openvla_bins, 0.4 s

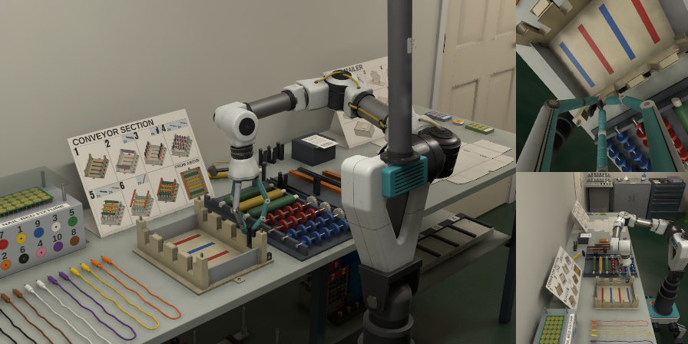R -28 150 2052, 6 94 32, 41 -32 86, 20, tips 0 -17 199, 12 7 198, -14 9 199. Base. Camera 1033, 1 -92 -39

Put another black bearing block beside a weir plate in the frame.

128 129 129 128 128 128 34 128 127 128 128 129 129 127 128 128 128 128 128
